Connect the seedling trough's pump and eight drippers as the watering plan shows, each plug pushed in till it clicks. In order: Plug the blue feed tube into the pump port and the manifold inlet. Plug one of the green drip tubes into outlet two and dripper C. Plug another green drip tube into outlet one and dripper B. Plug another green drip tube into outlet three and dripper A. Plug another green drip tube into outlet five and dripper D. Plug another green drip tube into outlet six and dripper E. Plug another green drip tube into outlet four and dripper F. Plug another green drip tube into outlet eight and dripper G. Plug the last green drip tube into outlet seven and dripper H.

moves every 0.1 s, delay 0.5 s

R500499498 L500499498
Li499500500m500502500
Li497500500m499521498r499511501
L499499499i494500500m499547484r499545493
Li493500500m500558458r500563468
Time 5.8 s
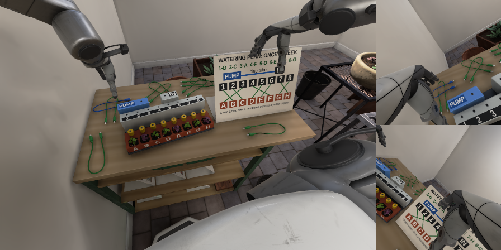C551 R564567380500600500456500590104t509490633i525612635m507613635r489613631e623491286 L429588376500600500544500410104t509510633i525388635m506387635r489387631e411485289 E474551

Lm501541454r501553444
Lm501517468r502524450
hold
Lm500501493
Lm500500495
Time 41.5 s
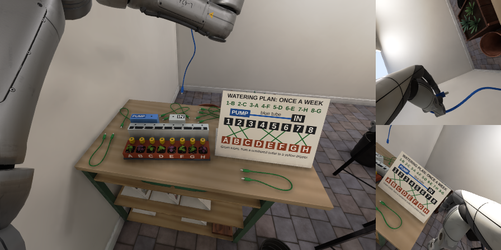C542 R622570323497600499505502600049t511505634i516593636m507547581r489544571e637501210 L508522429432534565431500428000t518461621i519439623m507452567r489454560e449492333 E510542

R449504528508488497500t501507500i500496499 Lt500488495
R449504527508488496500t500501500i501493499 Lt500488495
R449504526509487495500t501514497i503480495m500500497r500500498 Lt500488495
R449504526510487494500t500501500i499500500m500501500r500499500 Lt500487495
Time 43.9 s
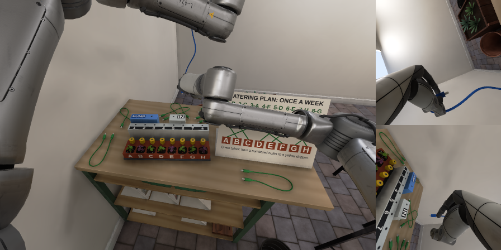C542 R500579392518572567413480545017t515527634i516574635m507547581r489543571e596567320 L509522428432534565431500428000t518461621i519439623m507452567r489454560e449491332 E510542

R503501513500499500500 Lt499487494
R504500505 Lt499487495
Lt499487495
Lt499487495
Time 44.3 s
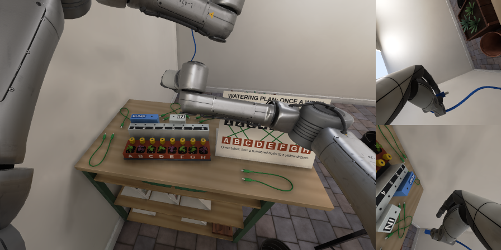C542 R486580403521568570409487539017t515527634i516574635m507547581r489543571e580563326 L509522428432534565431500428000t518460622i519439623m507452567r489454560e450491332 E510542

Lt499487494
Lt499487494
Lt499487494
R501499498 Lt499487495
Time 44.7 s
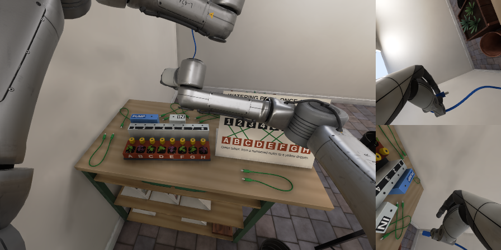C542 R486581408520568570408488538017t515527634i516574635m507547581r489543571e577562327 L509522428432534565431500428000t518460621i519439623m507452567r489454560e449491332 E510542

Lt499487495
Lt499487495
Lt499487494
Lt499487494
R502503502 Lt499487494
R504510508 Lt499487495
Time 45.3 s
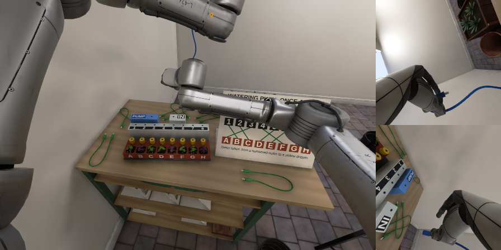C542 R486581408520568570409488538017t515527634i516574635m507547581r489543571e577563327 L509522428432534565431500428000t518460621i519439623m507452567r489454560e449491332 E510542

R506516514500500499500e499505499 Lt499487495
R507518517 Lt499487495
R509515519 Lt499487494
R509513521500500499500 Lt499487494
R509507519 Lt499487494
R507503515 Lt499487495
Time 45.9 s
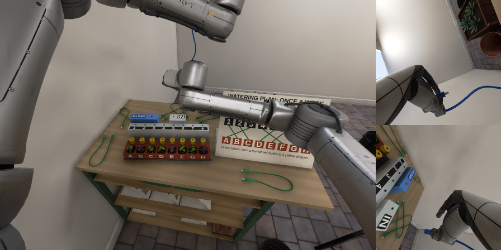C542 R487584411520568570409488539017t515527634i516574635m507547581r489543571e577564327 L509522428432534565431500428000t518460621i519439623m507452567r489454560e449491332 E510542

R504499509500500500500 Lt499487495
R502499503 Lt498487495
Lt498487494
Lt498487494
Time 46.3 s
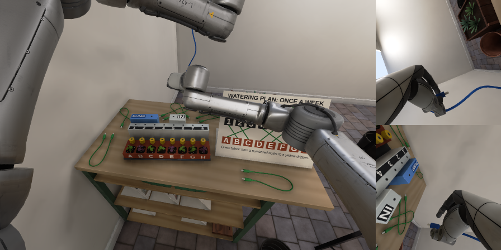C542 R491590419522568570408489539017t515527634i516574635m507547581r489543571e576565327 L509522428432534565431500428000t518460621i519438623m507452567r489454560e449491332 E510542

Lt498487494
Lt498487495
Lt498487495
Lt498487495
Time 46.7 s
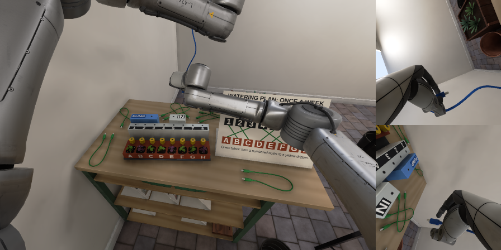C542 R492591423522568570408490539017t515527634i516574635m507547581r489543571e575564327 L509522428432534565431500428000t518460622i519439623m507452567r489454560e449491332 E510542

R499498498 Lt498487494
Lt498487494
Lt498487494
R500499499 Lt498487494
Rt500501500 Lt498487495
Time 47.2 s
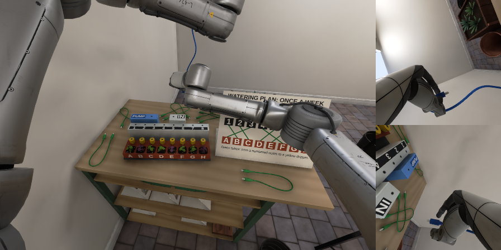C542 R492591423522568570408490539017t515527634i516574635m507547581r489543571e575565327 L509522428432534565431500428000t518460622i519439623m507452567r489454560e449491332 E510542

R501499498t501504500i500497500 Lt498487495
R502499497 Lt498487495
Rt501504500i500497500 Lt498487494
Ri500496500 Lt498487494
Rt500503500 Lt498487494
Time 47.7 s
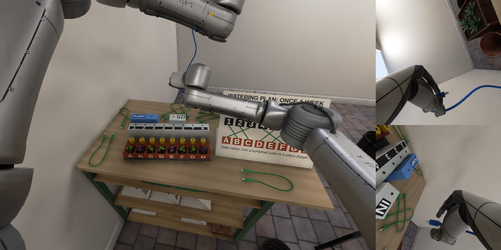C542 R492590423522568570408490539017t515527634i516574635m507547581r489543571e575565327 L509522428432534565431500428000t518460621i519438623m507452567r489454560e449491332 E510542

Ri500496500 Lt498487494
Rt500503500i500496500 Lt498487495
Rt500503500i500496500 Lt498487495
Ri500496500 Lt498487495
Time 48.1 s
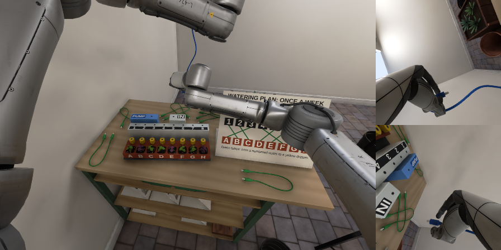C542 R493591422522568570408490539012t515531634i517571635m507547581r489543571e575565327 L509522428432534565431500428000t518460622i519439623m507452567r489454560e449491332 E510542

Rt500503500i500496500 Lt498487494
Rt500503500i500496500 Lt498487494
Rt500499500i500499500 Lt498487494
Rt501515495i503484494m500500498r500500498 Lt498487494
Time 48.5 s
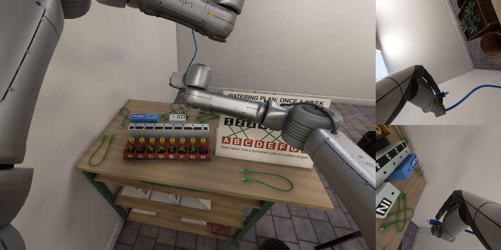C542 R493591422522568570408490539007t516534634i517567635m507547581r489543571e575565327 L509522428432534565431500428000t518461621i519439623m507452567r489454560e449491332 E510542

Rt503531486i506470484m500500496r500500497 Lt498487495
Rt505541478i508462476r500500497 Lt498487495
Rt505540479i508463477m500500497r500500497 Lt498487495
Rt504534484i506469483m500500497r500500497 Lt498487494
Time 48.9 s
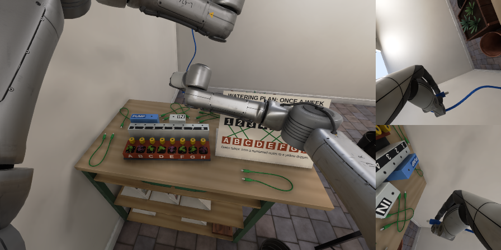C542 R493591422522568570408490539002t516536634i517563636m507547581r489543571e575565327 L509522428432534565431500428000t518461621i519439623m507452567r489454560e449491332 E510542

Rt503526489i505476488m500500497r500500497 Lt498487494
R499499498500499500500t502518493i503483493m500500497r500500497 L501500499500499500500t498487494
R494502495499497501500t502518493m500500497r500501497 L503510501502495500500t498487494
R488506492498496501500t502518493i503483493m500500497r500501497 L505522502503491499500t498487495
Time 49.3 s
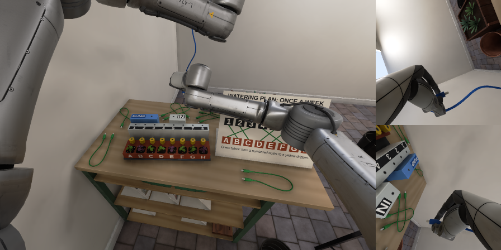C542 R492591422522568570408490539000t517538633i518560634m507547577r489543569e575565327 L509522428432534565431500428000t518461622i519439623m507452567r489454560e449491332 E510542

R484510490498495500500t502518494m500500497r500501497 L504537502502488497500t498486494i503513494e527524510
R482512488499495499500t502518494m500500497r500501498 L499544499499486495500t498487495i502511495e525526511
R479512487501495497500t502519494m500500497 L489546491496486495500t498487494e511523510
R475512486503496495500t502519493m500501498r500502499 L479544483493487495500t498485493i501514493e497516509
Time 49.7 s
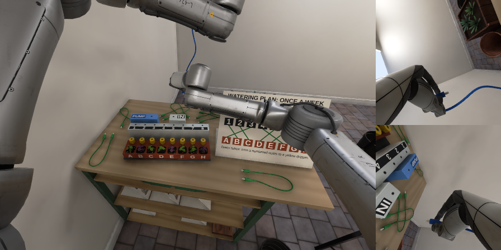C542 R492591422521568570408490538000t517538633i517560635m507547574r489544565e576565327 L509522428432534564431500427000t518461621i519439623m507452567r489454560e450491332 E510542

R466512484503496495500t502519493m500501498 L471540476494489497500t499482491i503517491e487510507
R458510483503496496500t502519493 L468537473495491499500t499479490i504520489e484508506
R453511482502495498500t502519493 L471533473498492502500t500476488i505522487e488508505
R453511483500494500500t502519493 L476530476501492504500t500473486i504524485
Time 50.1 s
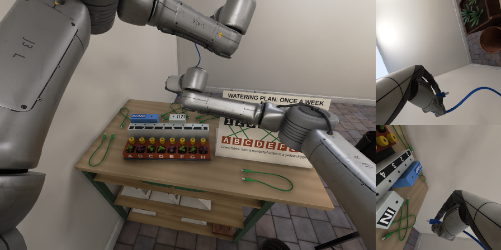C542 R486594419517570570406490532000t516538633i517560635m507547570r489545561e573566327 L509536429424537553444504417000t518460621i520439623m507452567r489454560e458499335 E510542

R460512485499494501500t502519493 L483526481503493505500t501472485i505525484
R468514487499495501500t502521492i504481492 L489523485503494505500t500472485
R479515491t503525490i505477489 L494518490502496503500t501472484i505524484
R488514494500498501500t502518494i502483493 L497514493501497502500t501472484
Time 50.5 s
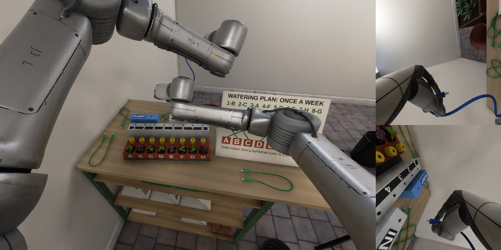C542 R473599413517566573404495526000t517538634i517561635m507548568r489547560e565569327 L499553420419544538457500410000t518460621i520439623m507452567r489454560e453503338 E510542

R496509497t502518494 Lt501472484
R499503498500499501500t502519493 L501502498t500476488i504520488
Rt502519493 Lt499481491i503515492m500499498r500499499
R501498498t502519493 Lt498487494i502510496
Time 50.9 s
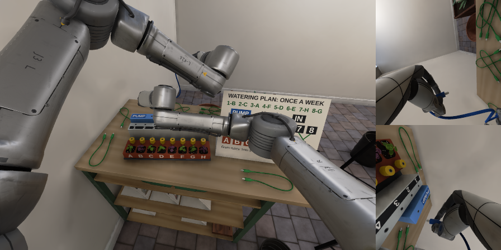C542 R456605408511567574402495519000t517538634i519561635m507548567r489547560e553572327 L491565412413538532466500406000t518461622i519440623m507452567r489454560e452506340 E510542

Rt502518493 Lt498487494m500499500
Rt502518493 Lt498487494i502510495m500500501
Rt502519493 L501498499t498487494r500500501
R502498499t502518493 L502498499t497487494
